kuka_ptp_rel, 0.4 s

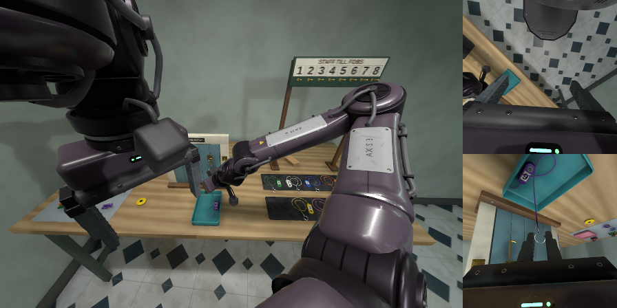R joints -28 119 13 128 -31 -24 136, 523 -296 149, 69 2 -72, -2 100 0, 19. L joints 170 3 -111 99 -46 75 -156, 294 -78 415, 0 0 -100, 0 100 0, 110. Torso joints 599. Base. Head -42 34. Camera 118 -63 609, 62 -55 -56, -67 -74 0

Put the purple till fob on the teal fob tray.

R: PTP_REL {A1 -18.31, A2 11.91, A3 8.64, A4 -7.63, A5 2.28, A6 1.67, A7 8.15}
R: GRIP(11.0)
L: PTP_REL {A1 0.02, A2 0.07, A3 0.32, A4 0.19, A5 -0.09, A6 -0.12, A7 0.25}
